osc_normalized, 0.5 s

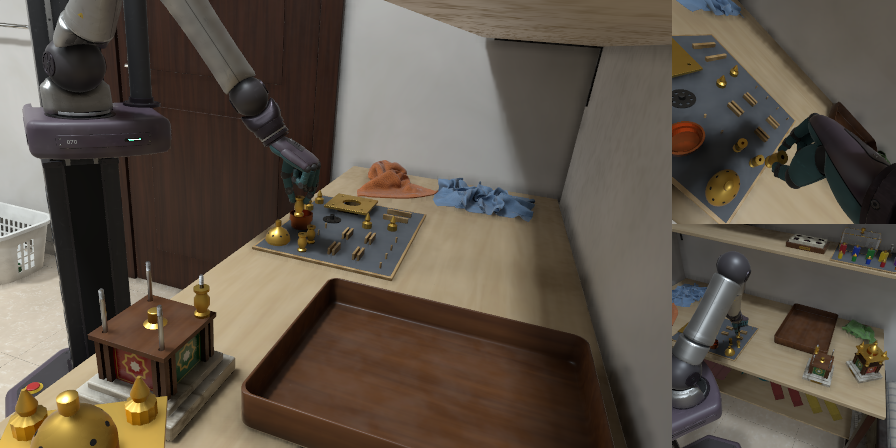R 398 377 136, 0 0 -100, 64 77 0, 7, tips 15 30 124, 16 59 126, 7 45 63, -10 43 56, -22 42 51. Camera 1263 -113 472, -77 52 -37, 53 84 8

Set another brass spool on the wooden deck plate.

[0.388, -0.585, 0.161, 0.005, 0.001, -0.262, 1.00, 0.000, 0.000, 0.000, 0.000, 0.000, 0.000, 0.000, 0.000, 0.000, 0.000, 0.000, 0.000, 0.000, 0.000, 0.000]
